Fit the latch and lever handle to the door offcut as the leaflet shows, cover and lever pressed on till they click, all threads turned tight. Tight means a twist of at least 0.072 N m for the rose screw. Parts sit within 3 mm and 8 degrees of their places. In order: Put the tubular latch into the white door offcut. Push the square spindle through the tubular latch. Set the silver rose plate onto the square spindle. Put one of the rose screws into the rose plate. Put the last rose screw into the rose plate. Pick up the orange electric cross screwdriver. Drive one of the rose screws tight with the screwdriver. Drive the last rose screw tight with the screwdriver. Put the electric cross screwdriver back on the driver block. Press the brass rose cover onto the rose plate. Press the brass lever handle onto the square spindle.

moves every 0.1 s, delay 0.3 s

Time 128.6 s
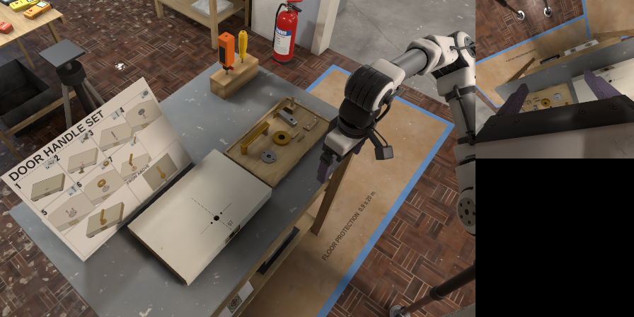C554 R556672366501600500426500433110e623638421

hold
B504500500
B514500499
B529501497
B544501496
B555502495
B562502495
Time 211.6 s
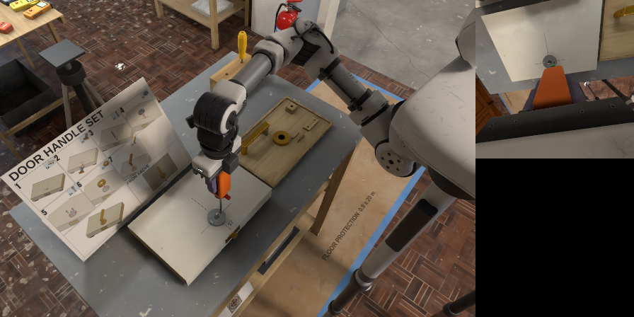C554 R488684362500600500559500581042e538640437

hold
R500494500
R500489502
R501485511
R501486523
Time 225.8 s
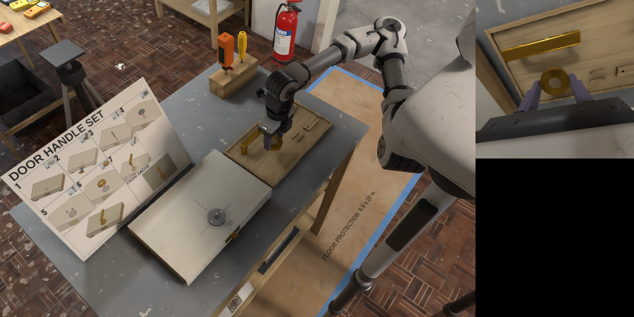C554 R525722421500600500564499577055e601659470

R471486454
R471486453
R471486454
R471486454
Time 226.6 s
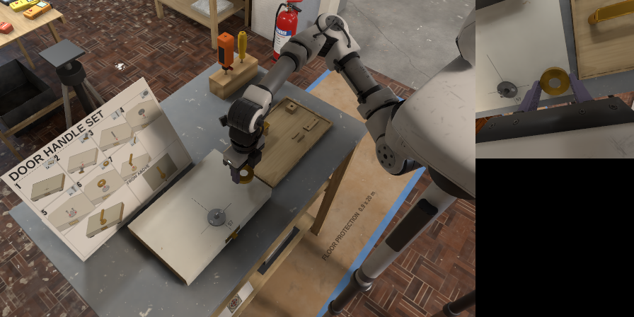C554 R501711384501600501564499576055e556649456

R478491465499500501500
R483497473
R488502481
R494505490
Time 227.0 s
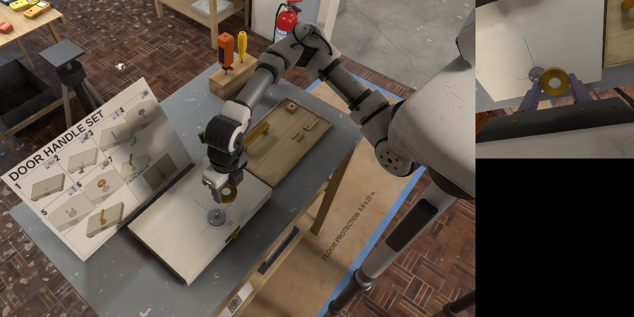C554 R489705364501600501565499576055e537646439

R498507497
hold
hold
hold
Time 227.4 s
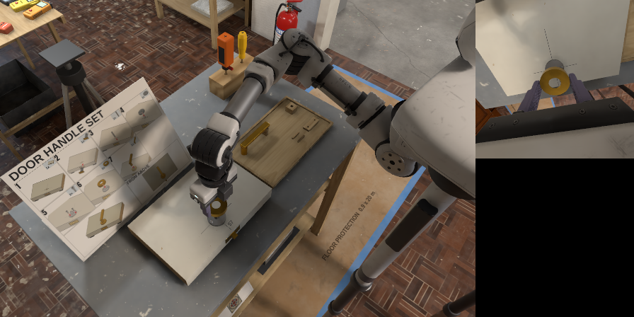C554 R485706358500600500564500576055e533647435

hold
R500500500
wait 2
R500504500
R500510500
R499517501
R499521501
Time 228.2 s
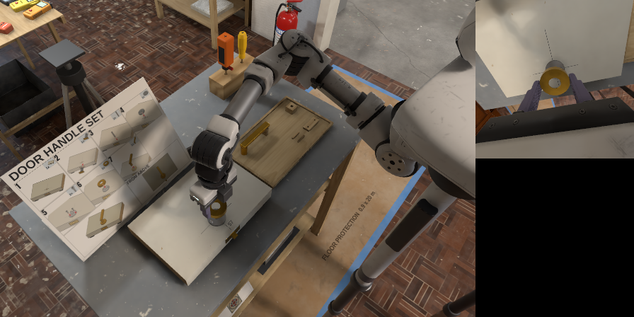C554 R485707358500600500564500576055e533647435

R500522501
R500519500
R500514500
R500510500
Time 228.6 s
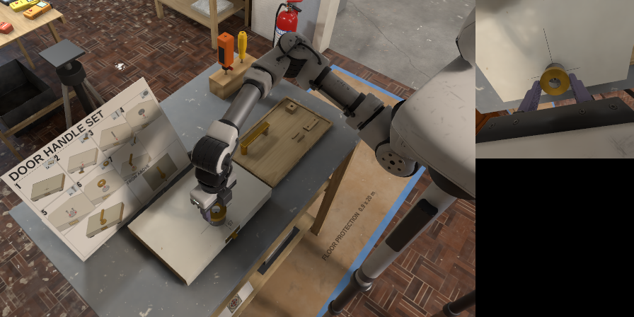C554 R485713358500600500564500576055e532650436

R500508500
R500506500
hold
hold
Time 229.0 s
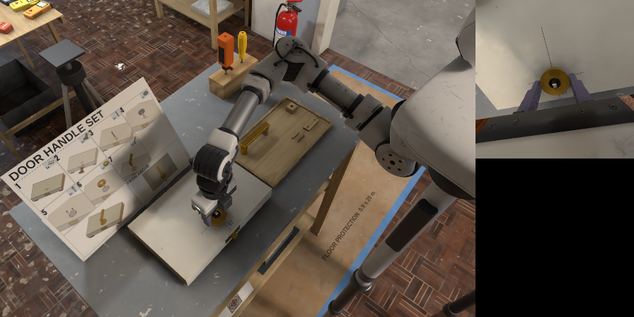C554 R485719358500600500564500576055e531652436

hold
R500502500500500500510
R500502500500500500508
hold
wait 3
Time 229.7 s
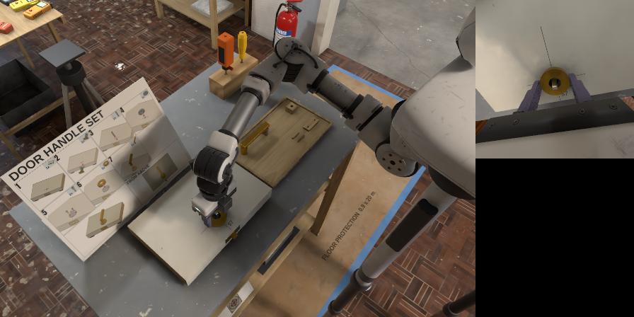C554 R485721358500600500564500577055e531653436

R500498500
R500495500
R500492500
R500492500
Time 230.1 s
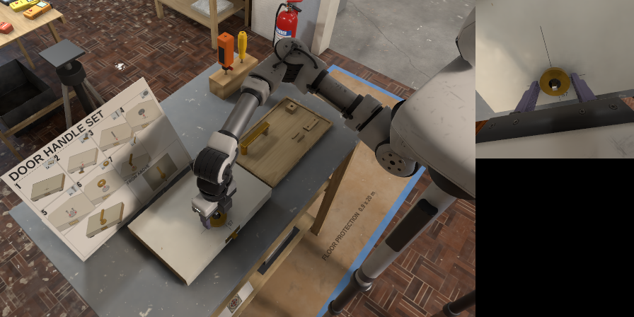C554 R485721358500600500564500577063e531653436

R500495499
R500498499
hold
hold
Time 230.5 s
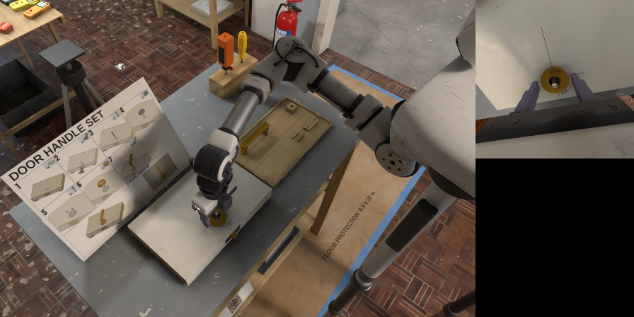C554 R485719358500600500564500577063e531652436

R500500500500500500472
hold
hold
hold
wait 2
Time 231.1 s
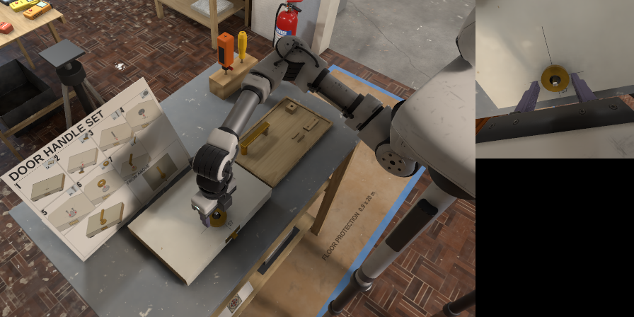C554 R485718358500600500564500577063e531652436

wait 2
R500501500
R500503500
R500504500
R500504500
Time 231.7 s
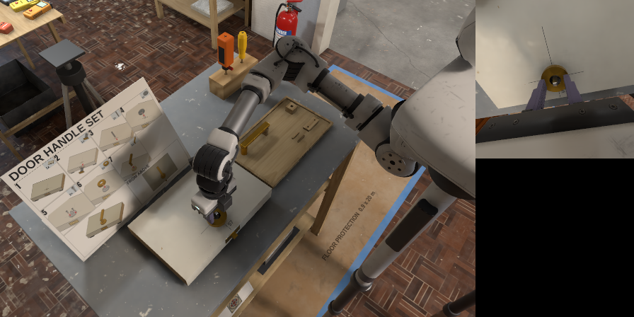C554 R485718358500600500564500576035e531652436

R500503500
hold
hold
hold
R500506500
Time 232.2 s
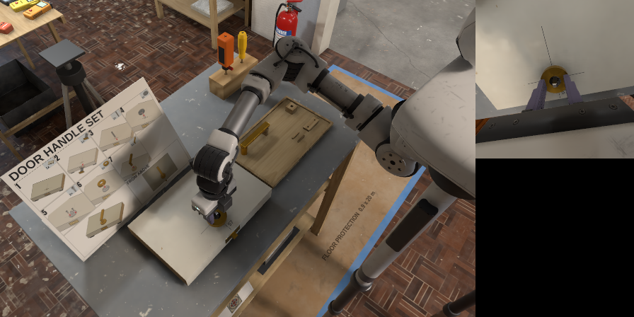C554 R485719358500600500564500577035e531652436

R500509500
R500512500
R500514500
R500514500
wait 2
R500509500
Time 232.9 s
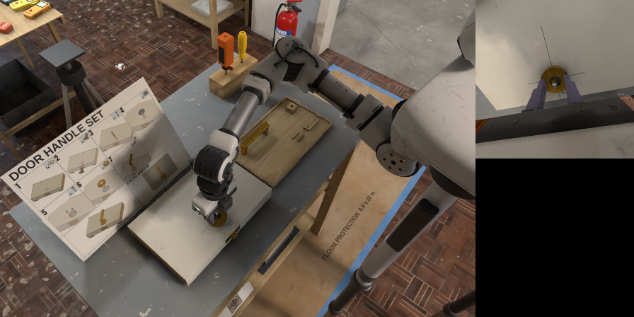C554 R485719358500600501564500576035e531652435

R500502500
R500489500499498500500e502499502
R501476503499494500505
R506476518500486500500
R510486535500478500500
R514496547500470500500
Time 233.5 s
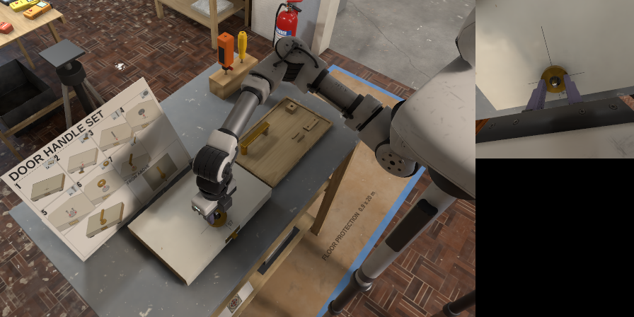C554 R485718358500600500564500577035e531652436

R515500551500464500500
R516501553501462500500
R516502555501462500500
R517502556501463500500
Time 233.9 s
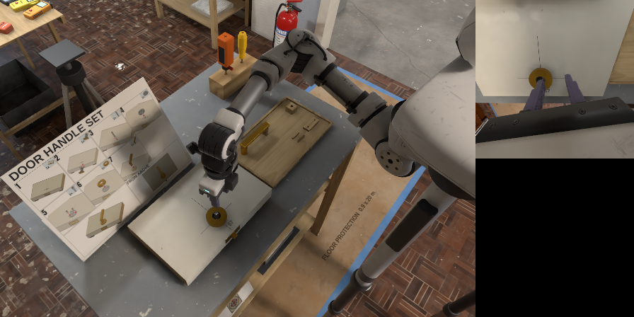C554 R488711369500600500540500592040e540652445

R517503556500463500500
R516502555501462500500
R515503553501461499500e541519521
R513502545501465499500
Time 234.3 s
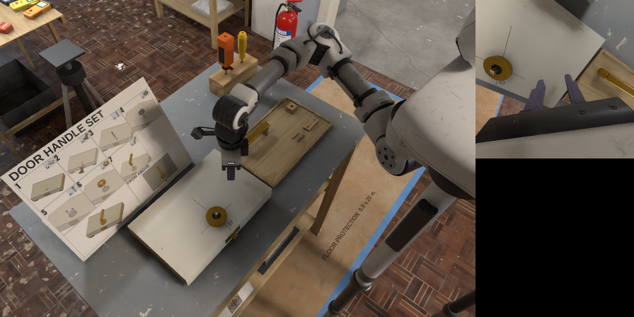C554 R496712394500600500482500598040e561659461

R511503536500471500500
R508505527500480500500
R506508521501488500500
R503510513501495500500
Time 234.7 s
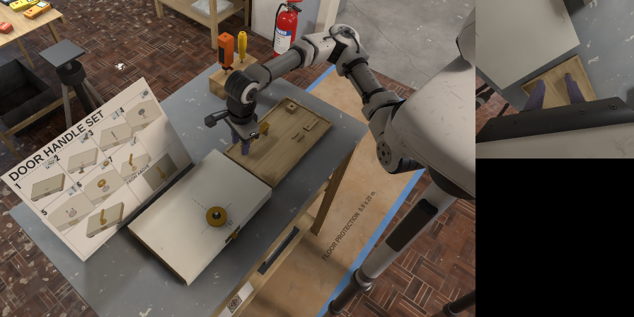C554 R501713414500600500437500578040e575665468

R502509505500498500500
R500505500
R500502500
hold
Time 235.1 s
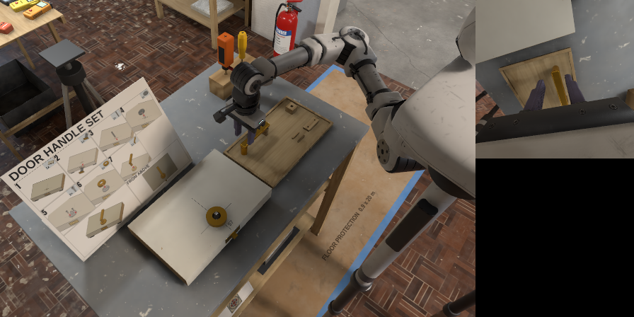C554 R504716421500600500426500567040e580667469

hold
hold
R500504500500499500494
R500510501
R500517502500498500500
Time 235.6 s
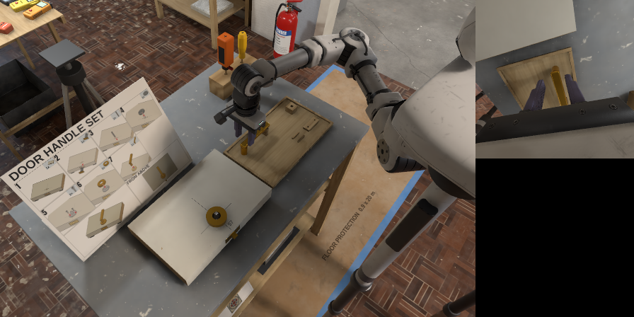C554 R504717421500600500426500567040e580668470

R500521502
R500523501
R500522500
R500517500
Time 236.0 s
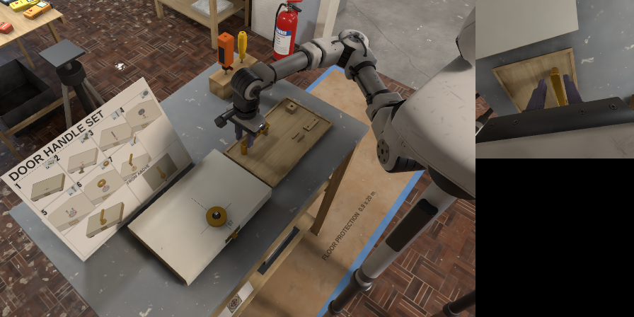C554 R504723421500600500424500565034e581671470

R500511500
R499505500
hold
hold
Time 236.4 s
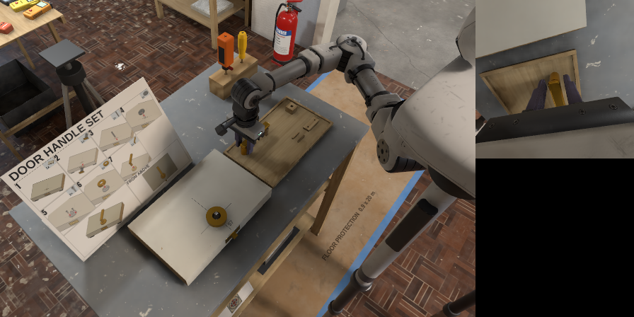C554 R504729422500600500424500565034e581674470

hold
hold
R501500500500500500466
hold
R500500500
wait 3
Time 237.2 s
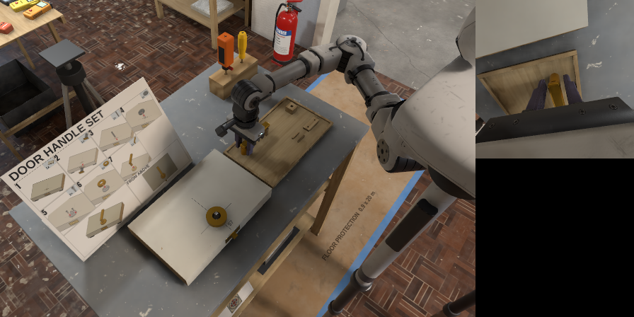C554 R504730421500600500424500565034e581675470

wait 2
R500495500
R500489500501499500500
R500477498501497500500
R499470494500493500500
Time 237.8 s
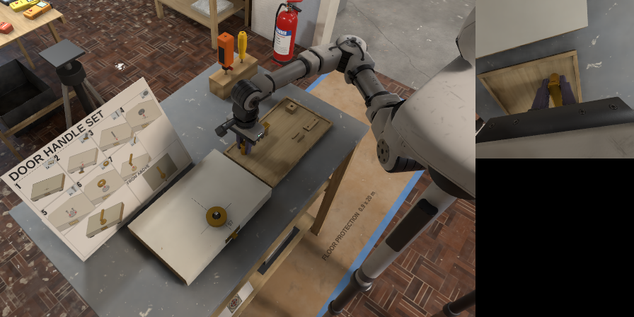C554 R504730421500600500424500565021e581675470

R495471482500487500500
R491479470500481499500
R489485462500474499500e465496489
R488487461500470500500
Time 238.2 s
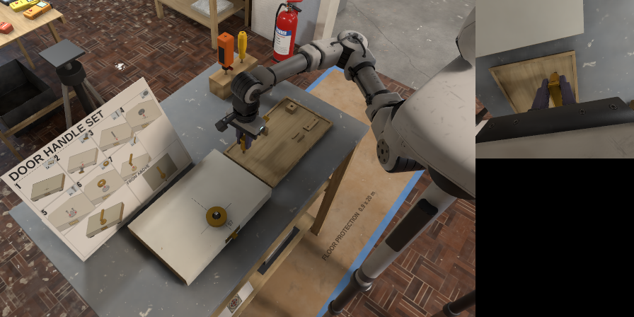C554 R503720419499600500419500558021e579669469

R488486457500467500500
R486485453501467500500
R486485450501467500500
R485485449500467500500
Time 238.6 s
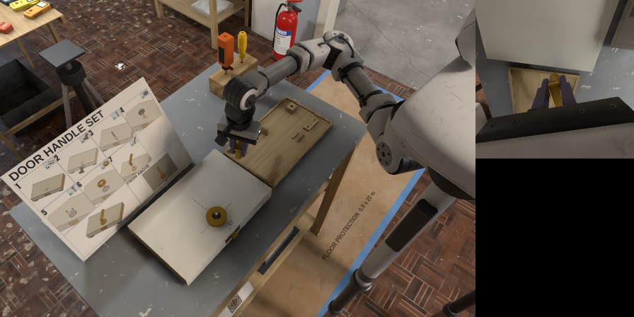C554 R499715405500600500404500527021e568668466

R486485449500467500500
R486486450500467500500e462486469
R487487454500467501500e468481469
R488488458500468501500e473483471
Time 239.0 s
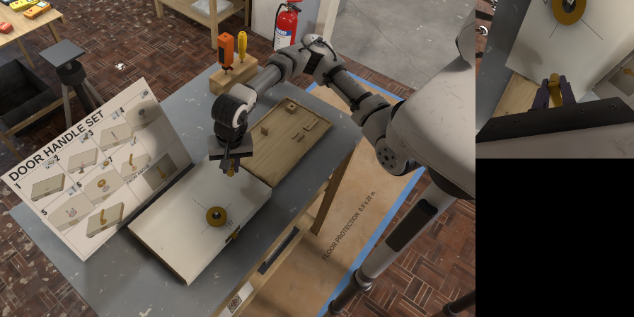C554 R493709385500600500402500481021e551665457

R490490465500471501500
R491493472500476500500
R493497477500484500500
R494501480500491500500
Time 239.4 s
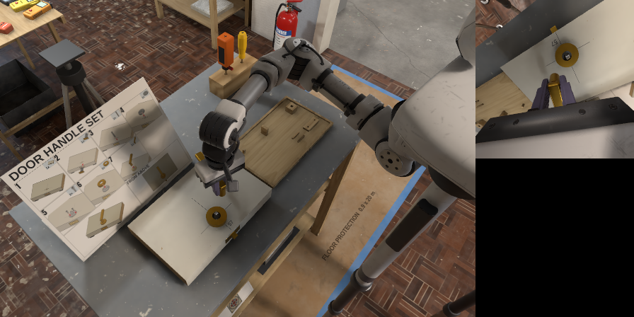C554 R488704367500600500420500440021e537659445

R497504487500495501500
R498506495
R500504500
hold
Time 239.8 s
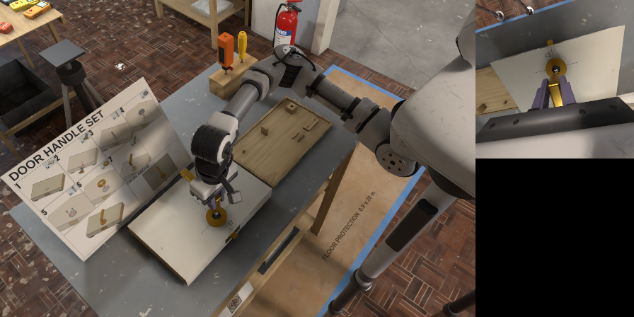C554 R485704357500600500435500424021e529659436

hold
hold
hold
R500504501
R500508501
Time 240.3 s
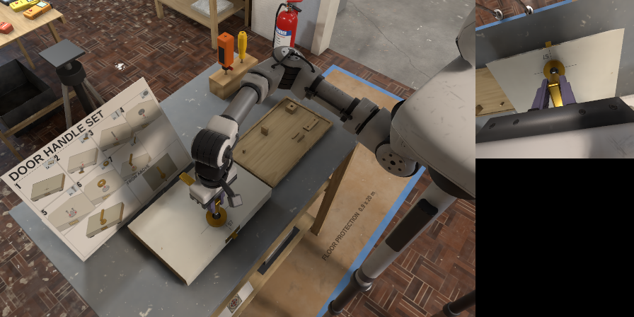C554 R485705357500600500435500424021e529659436

R499511501
R499511501501501500500
R500510501
R500509500
R500509500
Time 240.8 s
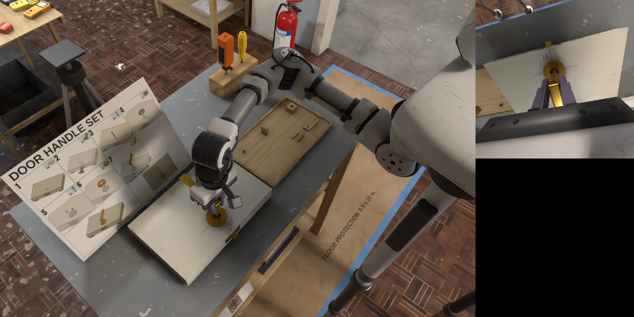C554 R485709358500600500435500424021e529661436

R500510500
R500510500
R500509500
R500508500
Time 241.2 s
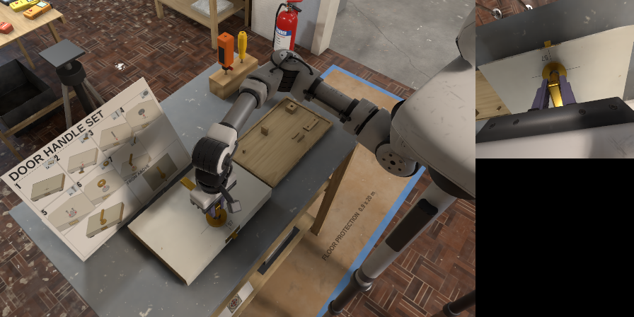C554 R485712358500600500435500424021e529663437

R500506500
R500503500
hold
hold
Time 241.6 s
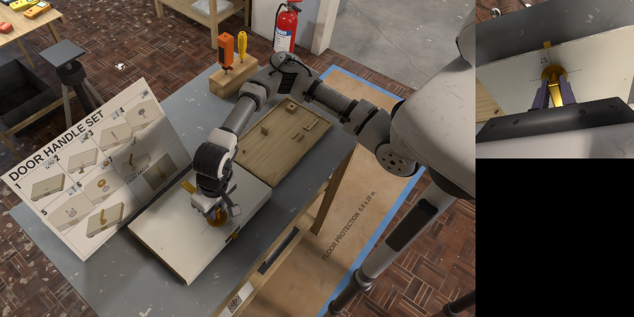C554 R485717358500600500435500424021e529665437

R500506500
R500509500
R500512500
R500514500500500500500
R500515500
hold
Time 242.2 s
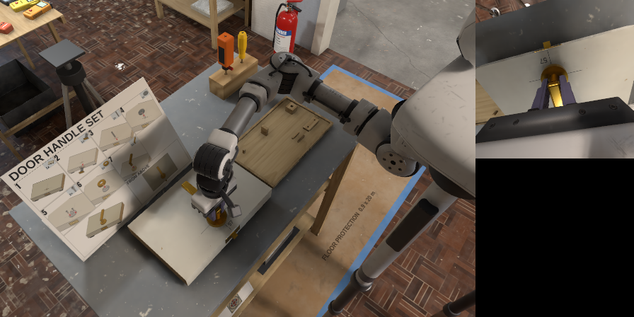C554 R485717358500600500435500424021e529665437

hold
hold
hold
R500507500
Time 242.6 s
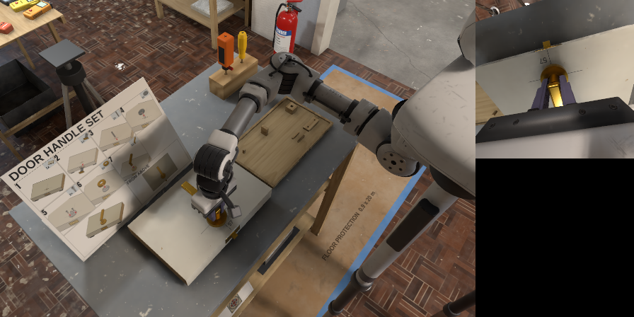C554 R485718358500600501435500424021e529665437

R500503500
R500500500
R500497500
R500496500
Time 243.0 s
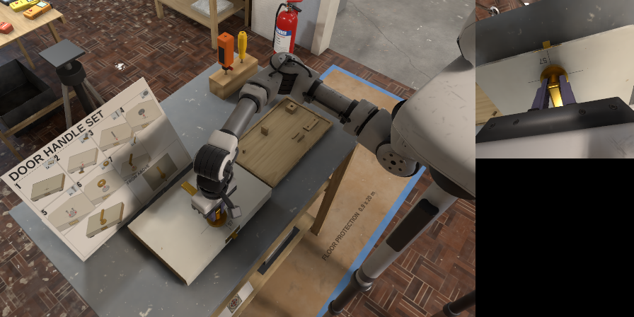C554 R485718358499600500435500424021e529665437

hold
hold
R500498500
R500500500499500499523
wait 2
R500500500500500500500
hold
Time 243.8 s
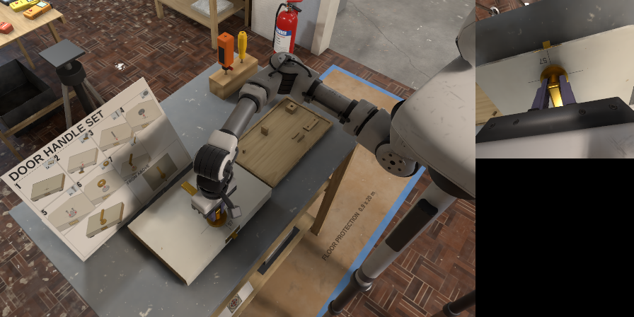C554 R485718358500600500435500424021e529665437

R501501500
hold
hold
hold
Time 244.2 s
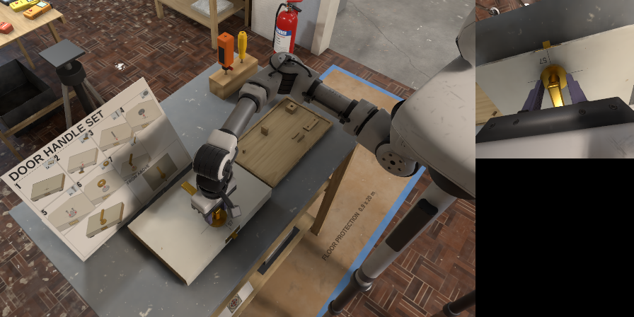C554 R485718358500600500435500424044e529665437

hold
R500496500
R500490500
R500479500
R502470499
R508461493
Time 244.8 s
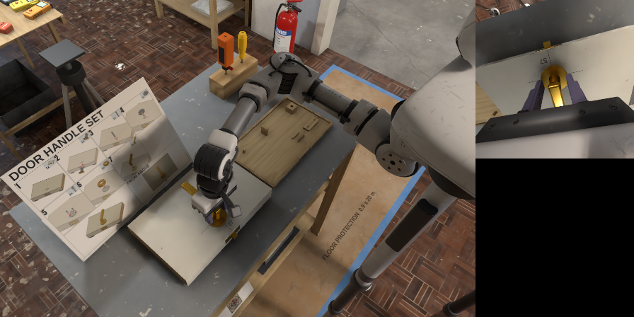C554 R485717358500600500435500424044e529665437

R515458487
R521463481
R524472479
R522479481
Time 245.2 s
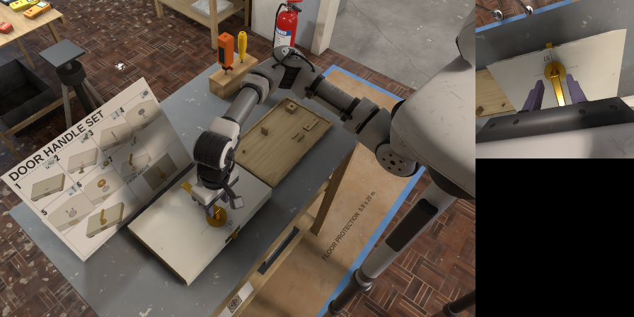C554 R488702355500600500435500424044e529657435

R517484485
R512489490
R507494493
R503497497
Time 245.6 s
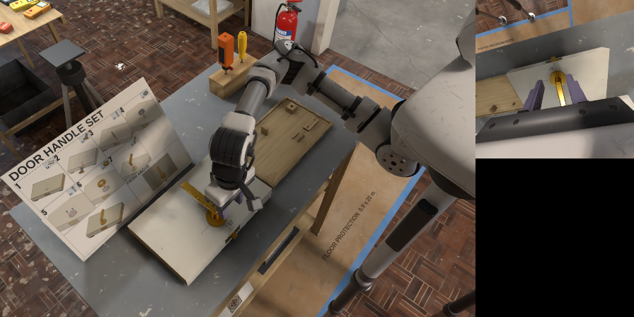C554 R495693349499600500435500424044e529652432

hold
hold
hold
hold
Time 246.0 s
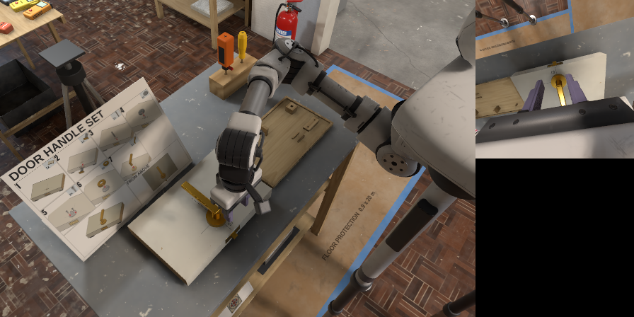C554 R498690346500600500435500424044e528649430

hold
hold
R500501500
hold
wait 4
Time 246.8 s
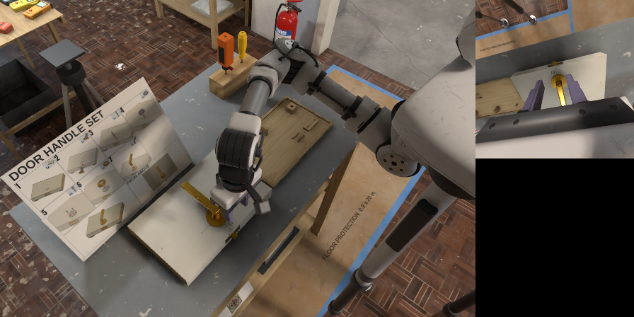C554 R498691346500600500435500424044e528649430

hold
hold
hold
hold
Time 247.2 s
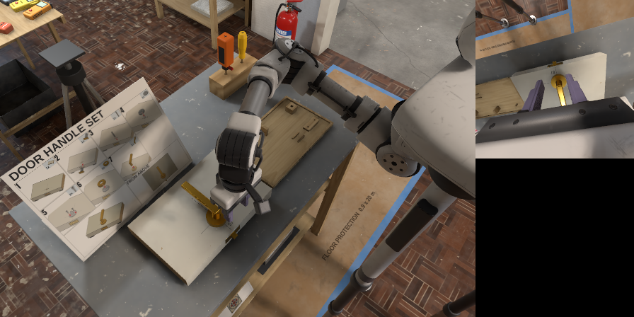C554 R498691346500600500435500424044e528649430

hold
hold
hold
hold
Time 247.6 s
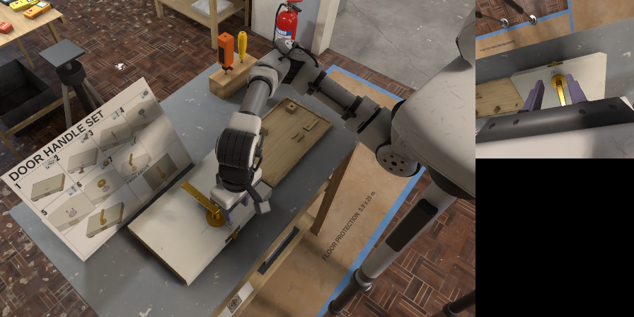C554 R498691346500600500435500424044e528649430

done
